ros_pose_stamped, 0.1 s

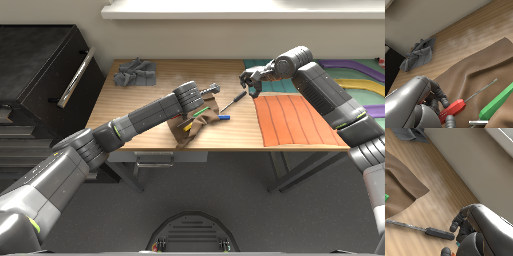R 603 -221 853, 0 0 -100, 91 42 0, 16, tips 17 25 107, 17 69 108, 6 44 74, -10 40 66, -21 39 59. L 529 46 805, 0 0 -100, -88 -47 0, 5, tips 18 -32 107, 18 -60 108, 6 -45 66, -10 -42 59, -22 -41 53. Base. Head 0 52. Camera 101 -1 1338, 56 0 -83, 0 -100 0
right_pose: {position: {x: 0.6028, y: -0.2208, z: 0.8530}, orientation: {x: -0.539, y: -0.842, z: -0.001, w: 0.002}}
right_gripper: {position: 0.0163}
right_thumb: {thumb_x: 0.0174, thumb_y: 0.0253, thumb_z: 0.1068}
right_index: {index_x: 0.0172, index_y: 0.0694, index_z: 0.1080}
right_middle: {middle_x: 0.0062, middle_y: 0.0436, middle_z: 0.0739}
right_ring: {ring_x: -0.0101, ring_y: 0.0405, ring_z: 0.0658}
right_little: {little_x: -0.0212, little_y: 0.0390, little_z: 0.0595}
left_pose: {position: {x: 0.5293, y: 0.0456, z: 0.8050}, orientation: {x: -0.856, y: 0.516, z: 0.000, w: 0.002}}
left_gripper: {position: 0.0052}
left_thumb: {thumb_x: 0.0176, thumb_y: -0.0322, thumb_z: 0.1065}
left_index: {index_x: 0.0180, index_y: -0.0600, index_z: 0.1082}
left_middle: {middle_x: 0.0062, middle_y: -0.0446, middle_z: 0.0659}
left_ring: {ring_x: -0.0101, ring_y: -0.0419, ring_z: 0.0587}
left_little: {little_x: -0.0218, little_y: -0.0413, little_z: 0.0532}
base: {forward: 0.0000, left: 0.0000, turn_left: 0.000}
head: {pan: 0.000, tilt: 0.907}

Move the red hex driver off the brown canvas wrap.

right_pose: {position: {x: 0.6028, y: -0.2208, z: 0.8529}, orientation: {x: -0.539, y: -0.842, z: 0.000, w: 0.002}}
right_gripper: {position: 0.0164}
right_thumb: {thumb_x: 0.0174, thumb_y: 0.0251, thumb_z: 0.1068}
right_index: {index_x: 0.0172, index_y: 0.0695, index_z: 0.1080}
right_middle: {middle_x: 0.0062, middle_y: 0.0436, middle_z: 0.0740}
right_ring: {ring_x: -0.0102, ring_y: 0.0405, ring_z: 0.0657}
right_little: {little_x: -0.0208, little_y: 0.0390, little_z: 0.0597}
left_pose: {position: {x: 0.5291, y: 0.0449, z: 0.8070}, orientation: {x: -0.856, y: 0.516, z: 0.000, w: 0.001}}
left_gripper: {position: 0.0000}
left_thumb: {thumb_x: 0.0187, thumb_y: -0.0402, thumb_z: 0.1025}
left_index: {index_x: 0.0193, index_y: -0.0513, index_z: 0.1040}
left_middle: {middle_x: 0.0062, middle_y: -0.0446, middle_z: 0.0629}
left_ring: {ring_x: -0.0102, ring_y: -0.0429, ring_z: 0.0567}
left_little: {little_x: -0.0218, little_y: -0.0413, little_z: 0.0512}
base: {forward: -0.0001, left: 0.0000, turn_left: 0.000}
head: {pan: -0.002, tilt: 0.906}
